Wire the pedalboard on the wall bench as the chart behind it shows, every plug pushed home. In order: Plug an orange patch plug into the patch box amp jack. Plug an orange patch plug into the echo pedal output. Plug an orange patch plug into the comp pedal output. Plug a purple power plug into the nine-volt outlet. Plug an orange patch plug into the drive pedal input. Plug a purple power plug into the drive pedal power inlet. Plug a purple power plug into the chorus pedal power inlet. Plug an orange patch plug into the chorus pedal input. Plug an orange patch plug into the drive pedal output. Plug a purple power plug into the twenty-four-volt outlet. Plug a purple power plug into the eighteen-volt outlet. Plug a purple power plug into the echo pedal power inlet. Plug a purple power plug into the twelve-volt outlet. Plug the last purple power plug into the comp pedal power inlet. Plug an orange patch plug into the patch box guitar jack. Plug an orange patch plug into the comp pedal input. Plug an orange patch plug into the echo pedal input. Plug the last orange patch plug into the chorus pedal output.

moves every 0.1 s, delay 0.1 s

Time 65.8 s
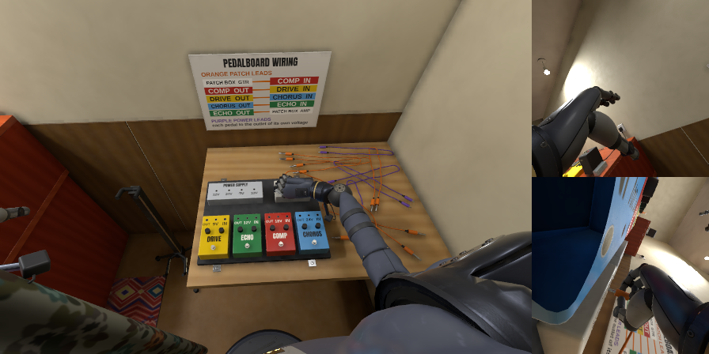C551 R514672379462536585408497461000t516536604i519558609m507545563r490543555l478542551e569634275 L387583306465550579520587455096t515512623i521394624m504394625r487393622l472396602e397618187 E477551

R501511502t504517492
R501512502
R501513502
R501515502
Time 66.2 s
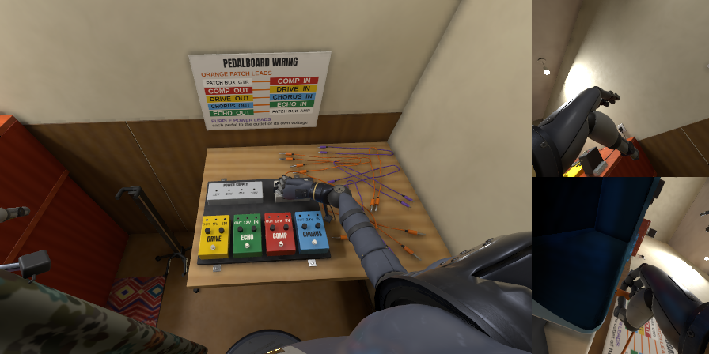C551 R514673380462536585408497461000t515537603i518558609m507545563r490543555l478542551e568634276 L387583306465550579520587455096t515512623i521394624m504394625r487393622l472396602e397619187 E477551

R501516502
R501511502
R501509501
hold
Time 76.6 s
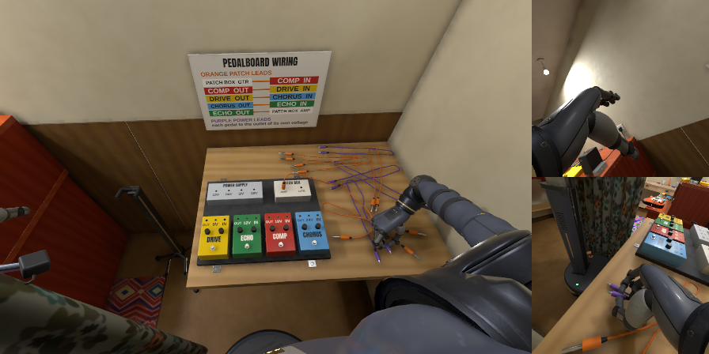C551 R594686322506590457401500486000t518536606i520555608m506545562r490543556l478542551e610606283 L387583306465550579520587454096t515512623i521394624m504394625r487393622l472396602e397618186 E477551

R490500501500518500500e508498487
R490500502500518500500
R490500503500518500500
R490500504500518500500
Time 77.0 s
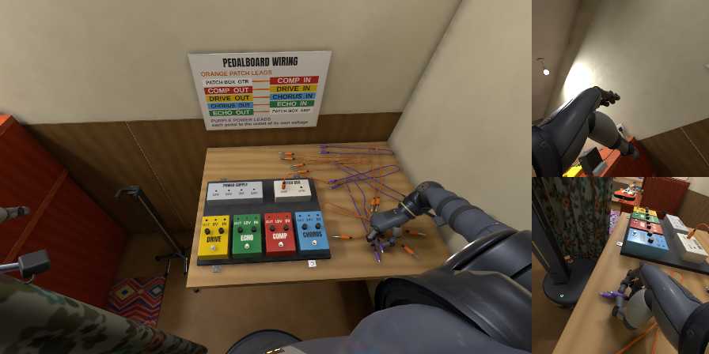C551 R590686323496590456401500510000t518536606i520555608m506545562r490543556l478542551e612605278 L387583306465550579520587454096t515512623i521394624m504394625r487393622l472396602e397618186 E477551

R489500504500518500500
R489500505500518500500
R489500505500517500500
R489500505500517500500
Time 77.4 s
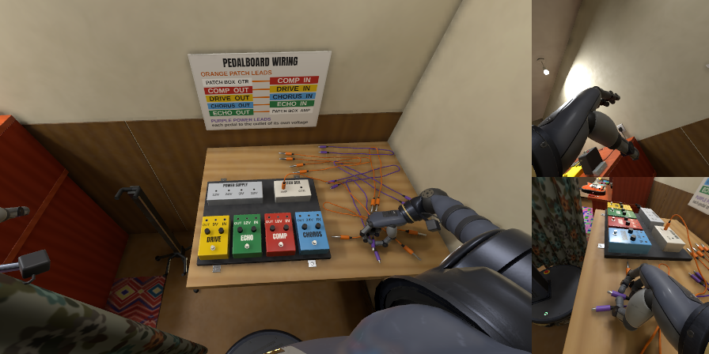C551 R584686325484590459407501537000t518536606i520555608m506545562r490543556l478542551e614606272 L387583306465550579520587454096t515512623i521394624m504394625r487393622l472396602e397618186 E477551

R489500505500518500500
R490500505501518500500
R490500505501518500500
R491500507500518500500
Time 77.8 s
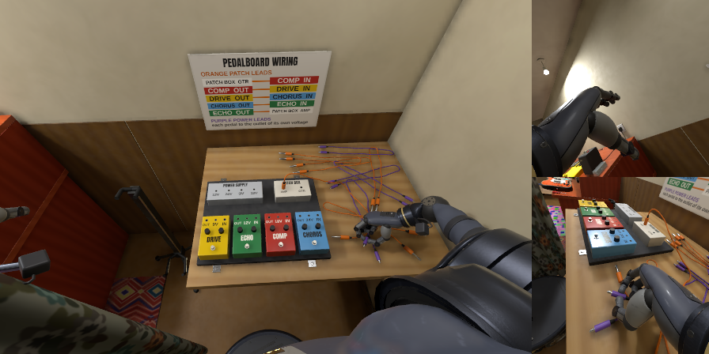C551 R579686328473590466422500563000t518536606i520555608m506545562r490543556l478542551e615607262 L387583306465550579520587454096t515512623i521394624m504394625r487393622l472396602e397618186 E477551

R492500509500518501500
R492500509500518500500e500501488
R493500510500518500500e501499488
R493500510500518500500
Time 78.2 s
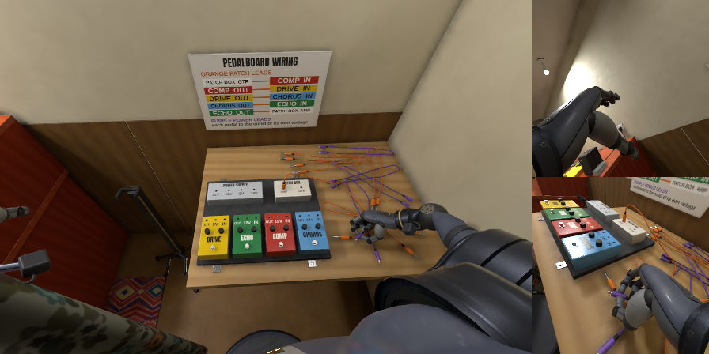C551 R575686331465590473439501580000t518536606i520555608m506545562r490543556l478542551e614607258 L387583306465550579520587454096t515512623i521394624m504394625r487393622l472396602e397618186 E477551

R493501510500518500500
R495500511501518500500
R496500511500518499500
R497500512500518499500
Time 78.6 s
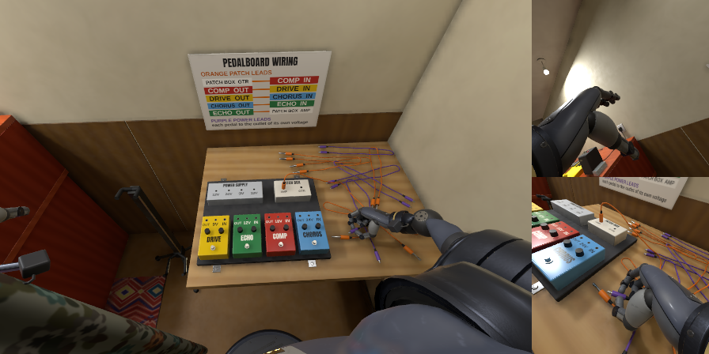C551 R572686337459590484464500593000t518536606i520555608m506545562r490543556l478542551e614608254 L387583306465550579520587454096t515512623i521394624m504394625r487393622l472396602e397618186 E477551

R498501513500518500500
R499504512500518500500
R499506512500517500500
R498510508500511500500e495506501
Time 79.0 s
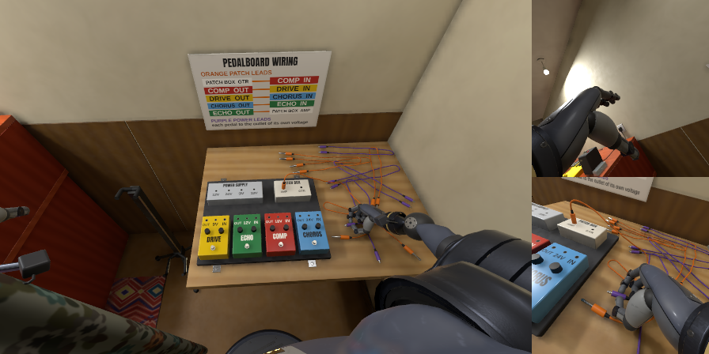C551 R571687342457590495490501599000t518536606i520555608m506545562r490543556l478542551e615607253 L387583306465550579520587454096t515512623i521394624m504394625r487393622l472396602e397618186 E477551

R499513503500505500500
R500512501
R500509500
R500505500
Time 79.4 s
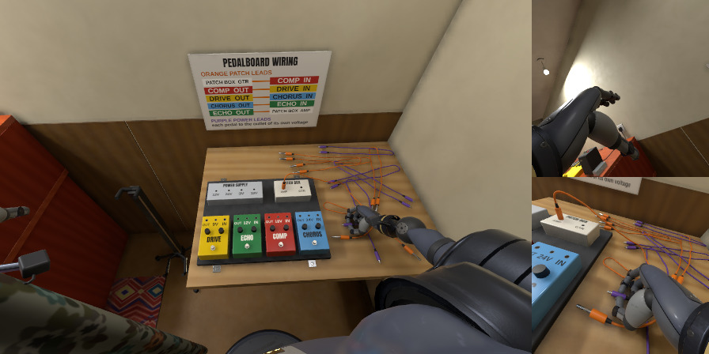C551 R571692344456590498497500600000t518536606i520555608m506545562r490543556l478542551e612610254 L387583306465550579520587454096t515512623i521394624m504394625r487393622l472396602e397618186 E477551

R501504500
R500502500
hold
hold
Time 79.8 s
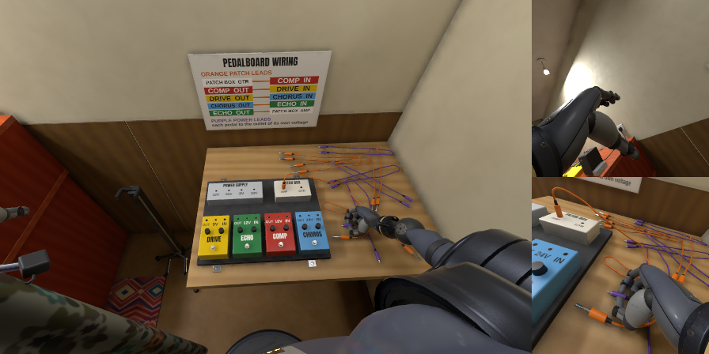C551 R571693344456590498497500600000t518536606i520555608m506545562r490543556l478542551e612611254 L387583306465550579520587454096t515512623i521394624m504394625r487393622l472396602e397618186 E477551

R500501499t501507497i501493496
R501501499501500500500t500502499i500497499
Rt500499500i500501500
Rt500498500i500502500
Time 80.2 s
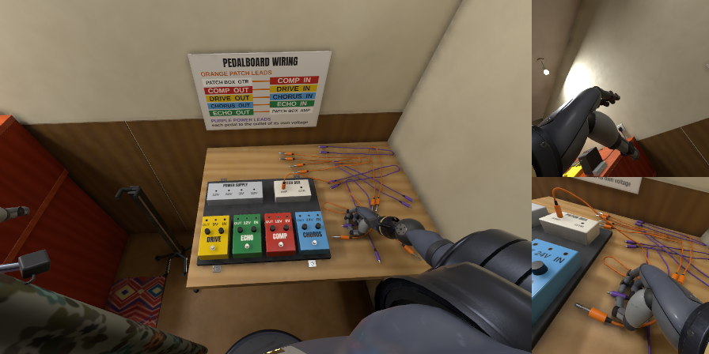C551 R571693344456590499497499600000t518535606i520556608m506545562r490543556l478542551e612611254 L387583306465550579520587454096t515512623i521394624m504394625r487393622l472396602e397618186 E477551

Rt500496502i500504500
Rt500495502i500504500
R500498500t499492502i499509500m500499505r500499504l500498504
R501493499t498491502i498506500m500498507r500499503l500499503
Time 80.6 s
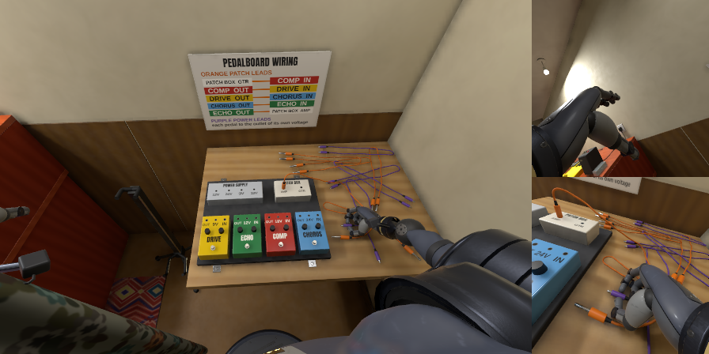C551 R571693344456590499497499600006t519532607i520560608m506545563r490543556l478542551e612611254 L387583306465550579520587454096t515512623i521394624m504394625r487393622l472396602e397618186 E477551

R504486500t498493501m500499508r500498507l501498506
R510481501t500501499m500500506r500499504
R517475500t500504498m500500505l500500503
R521473500r500500502l500500502
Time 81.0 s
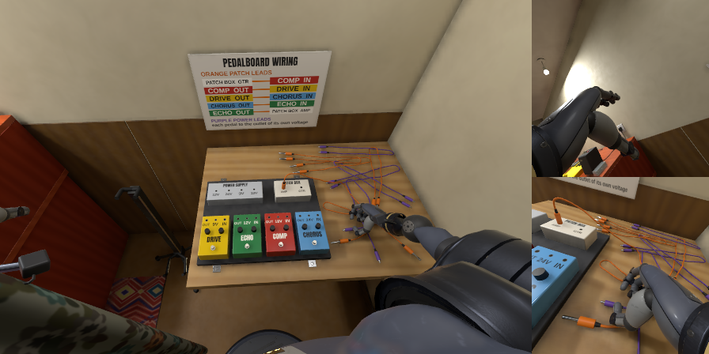C551 R574686344457590499497499600014t517526608i518565608m506544572r490541562l479539557e615607253 L387583306465550579520587454096t515512623i521394624m504394625r487393622l472396602e397618186 E477551

R514482501r500500502l500500502
Rr500500502
Rr500500502
Rl501500501
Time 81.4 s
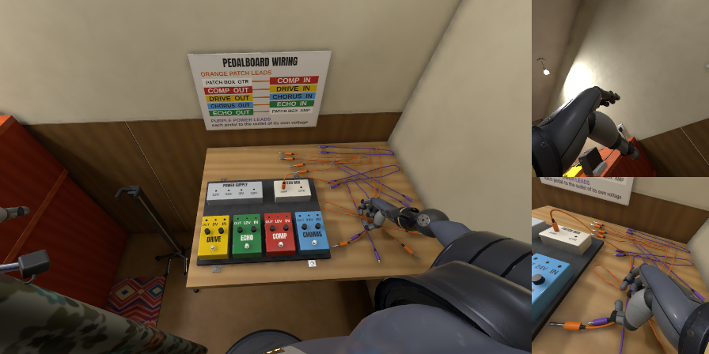C551 R579680344456590499497499600010t517529606i518565608m506543574r490541565l478539559e619601252 L387583306465550579520587454096t515512623i521394624m504394625r487393622l472396602e397618186 E477551

hold
hold
hold
hold
R498498500500500501500
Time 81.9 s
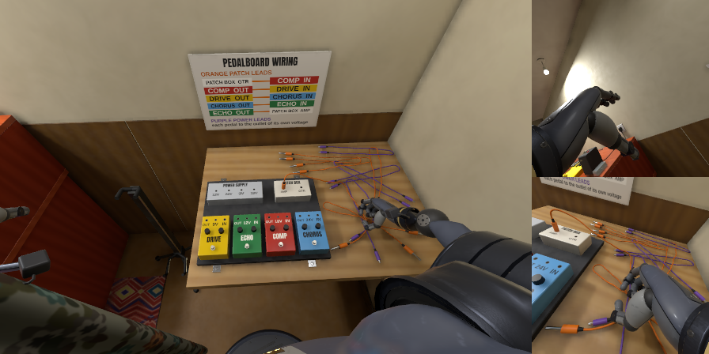C551 R579680344456590499497500600010t517529606i518565608m506543574r490541566l479539560e619601252 L387583306465550579520587454096t515512623i521394624m504394625r487393622l472396602e397618186 E477551

R493493500500498502500e497504496
R486486500500496502500e492510492
R481478499500494503500e488516489
R480472498500493504500e484520487
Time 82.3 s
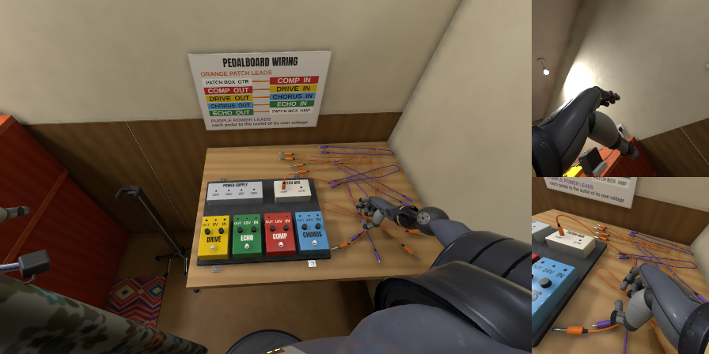C551 R576677344454589498494500600010t517529606i518565608m506543574r490541566l479539560e617604250 L387583306465550579520587454096t515512623i521394624m504394625r487393622l472396602e397618186 E477551

R482468495501492503500e480523486
R486465491501491502500e476524485
R492465487501491501500e473525485
R497468483501492499500e471524487
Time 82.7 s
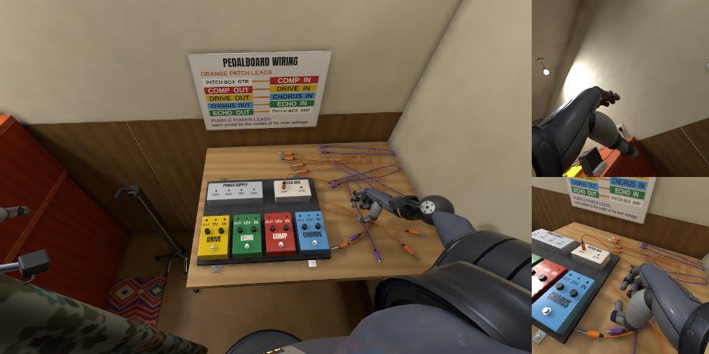C551 R568663342451587493483498598010t517529606i518565608m506543574r490541566l479539560e609613243 L387583306465550579520587454096t515512623i521394624m504394625r487393622l472396602e397618186 E477551

R501473480500493498500e472521488
R503478479499495498500e474517491
R504484480498496498500e478514493
R504489483498497498500e483510496
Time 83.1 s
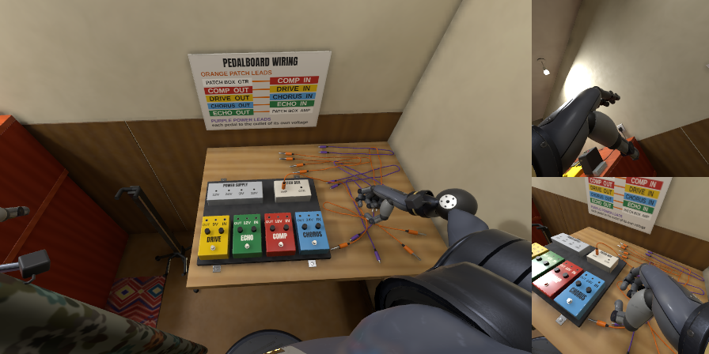C551 R568651333454588489473498596010t517529606i518565608m506543574r490541566l479539560e597622238 L387583306465550579520587454096t515512623i521394624m504394625r487393622l472396602e397618186 E477551

R503493489499498499500e489506498
Re496503500
R500500499
hold
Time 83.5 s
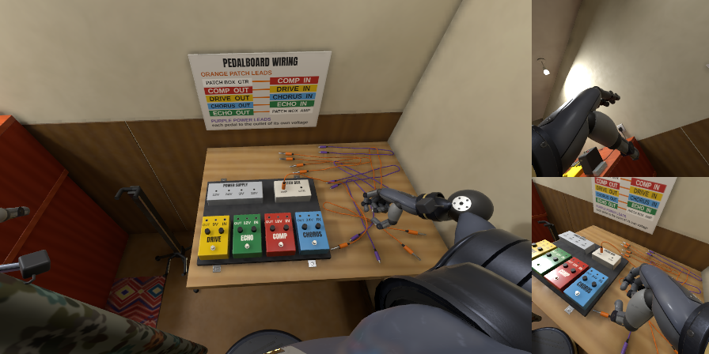C551 R570648328456589487471500596010t517529606i518565608m506543574r490541566l479539560e591625236 L387583306465550579520587454096t515512623i521394624m504394625r487393622l472396602e397618186 E477551

hold
R500512500t500498500i499501500
R500525500i499502500
R500537500
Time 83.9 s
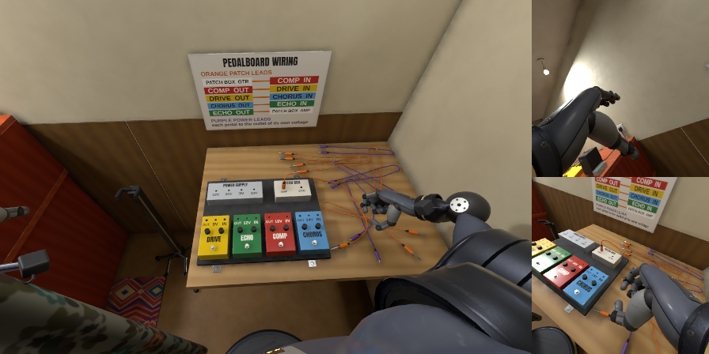C551 R570653328456589486470500596012t517528606i517566608m506543574r490541566l479539560e590626235 L387583306465550579520587454096t515512623i521394624m504394625r487393622l472396602e397618186 E477551

R500543500500500499500
R500547500
R500545500
R500537500
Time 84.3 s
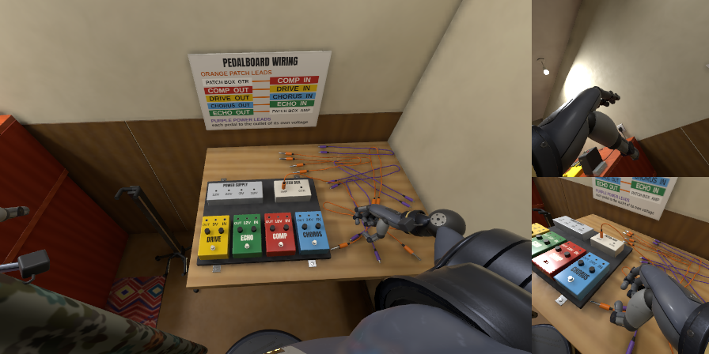C551 R570673328457589486470501595013t517527606i517567608m506543574r490541566l479539560e585628235 L387583306465550579520587454096t515512623i521394624m504394625r487393622l472396602e397618186 E477551

R500526500
R500513500
R500504500
hold
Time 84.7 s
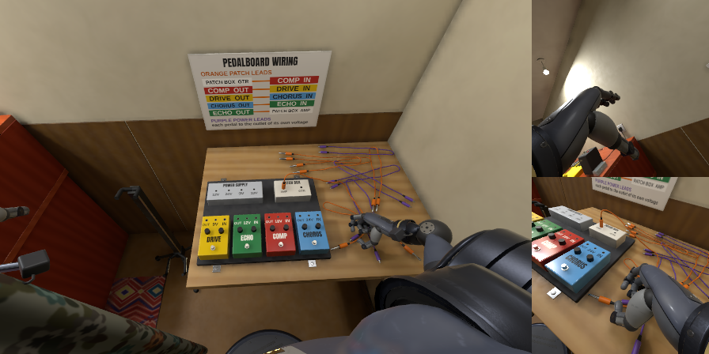C551 R570680328457589486470500595013t517527606i517567608m506543574r490541566l479539560e584629236 L387583306465550579520587454096t515512623i521394624m504394625r487393622l472396602e397618186 E477551

hold
R490512497500494500500e495503504
R481524494500490501500
R483525495500493501500
R490521497
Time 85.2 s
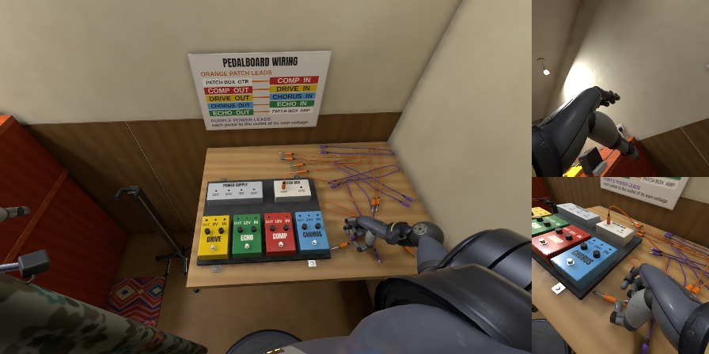C551 R566685327458589483463500593013t517527606i517567608m506543574r490541566l479539560e582631237 L387583306465550579520587454096t515512623i521394624m504394625r487393622l472396602e397618186 E477551

R494515498
R497510498
R498506499
R499505499
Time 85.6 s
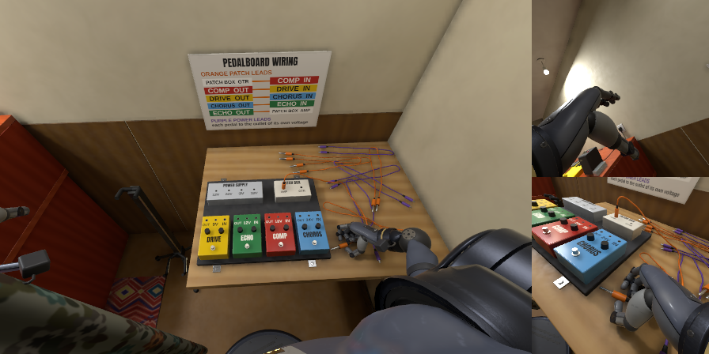C551 R563692326458589482461500592013t517527606i517567608m506543574r490541565l479539560e579632238 L387583306465550579520587454096t515512623i521394624m504394625r487393622l472396602e397618186 E477551

Rr500499501
Rr500499502
Rl500499500
hold
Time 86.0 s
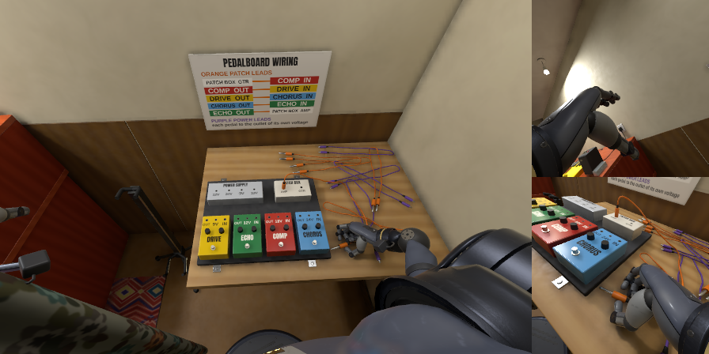C551 R563692326459590483461499592013t517527606i517567608m506543574r490540565l479539559e579632238 L387583306465550579520587454096t515512623i521394624m504394625r487393622l472396602e397618186 E477551

R500505498r499500503
R500506498
R500508498
hold
R500508498r500501504l500501501
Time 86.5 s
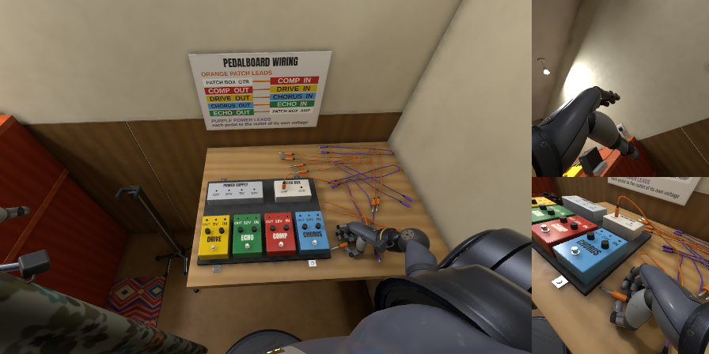C551 R563692327459590484461499592013t517527606i517567608m506543574r490539564l479538559e580632239 L387583306465550579520587455096t515512623i521394624m504394625r487393622l472396602e397618187 E477551

hold
hold
Rr500501505
R500508497
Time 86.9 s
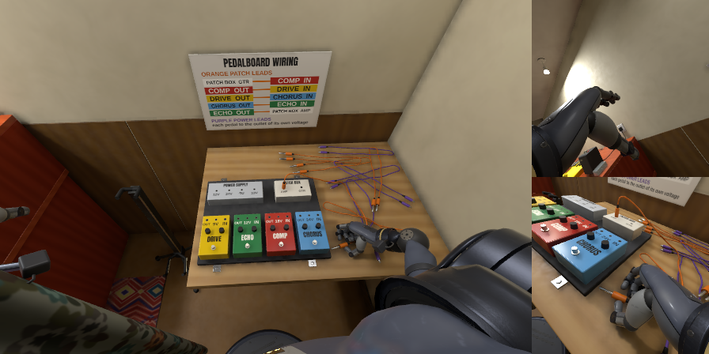C551 R563693327460590484461499592013t517527606i517567608m506543574r490540565l479539560e580632239 L387583306465550579520587455096t515512623i521394624m504394625r487393622l472396602e397618187 E477551

hold
hold
hold
Rt500505500i501495500r500500502l500500499
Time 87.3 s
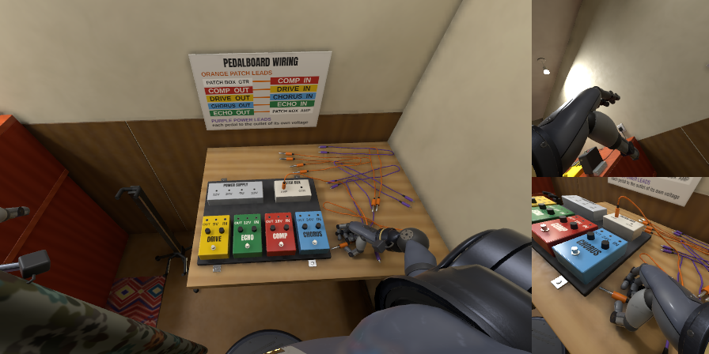C551 R563692327460590484461499592013t517527606i517567608m506543574r490540565l479539560e579632239 L387583306465550579520587455096t515512623i521394624m504394625r487393622l472396602e397618187 E477551

Rr500500501
Ri501494500
Ri500494500
Ri500494500
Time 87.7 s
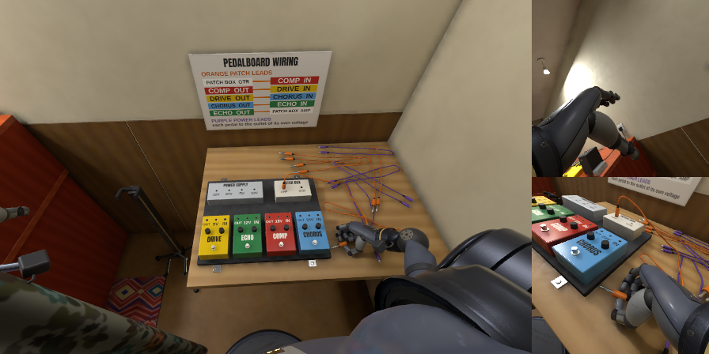C551 R563693327460590484461499592006t517532606i518562608m506543574r490540564l478539559e579632239 L387583306465550579520587455096t515512623i521394624m504394625r487393622l472396602e397618187 E477551

Rt500501500i500494500
Rt500499500i500499499
Rt501502499i501498498m500500499r500500501l501500499
Rt501504498i501497497m500500497r500501498l501500497
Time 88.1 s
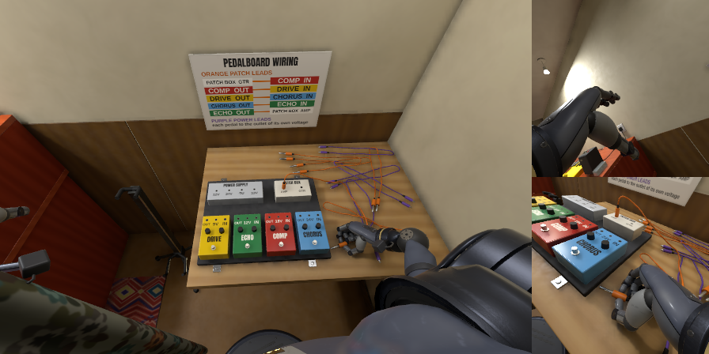C551 R563693327459590484461499592004t517531607i518558608m506543574r490540564l479539559e579632239 L387583306465550579520587455096t515512623i521394624m504394625r487393622l472396602e397618187 E477551

Rr500501497
Rt500504498i501495498m500500497r500501497l501500498
Rm500500497r500501497l500501498
Rm500500497l500501498
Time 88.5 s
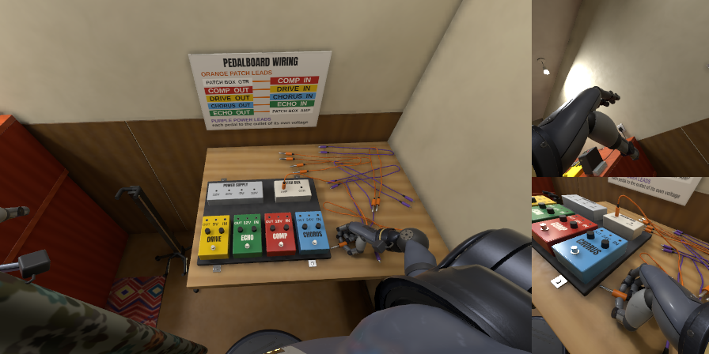C551 R563693327460590484461499592002t518533606i519558607m507543570r490541560l479540555e579632239 L387583306465550579520587454096t515512623i521394624m504394625r487393622l472396602e397618186 E477551

Rm500500497r500501497l500500498
Rm500500497l500501498
hold
Rm500500497r499501498l500501498
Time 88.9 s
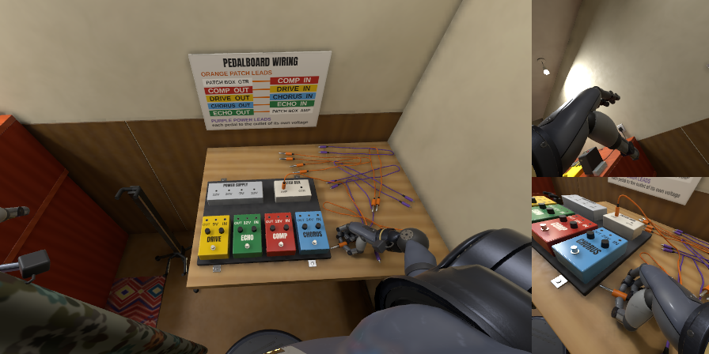C551 R563693327459590483461499592002t518534606i519558607m507544567r490542557l479541553e579632239 L387583306465550579520587455096t515512623i521394624m504394625r487393622l472396602e397618187 E477551

Rt499504498i500494498
R500504496t500510495i501489494m500501499r500500501l500499500
R500500495497501502500t501516491i503483490
R501491496t502518489i504481488m500501499r500500501
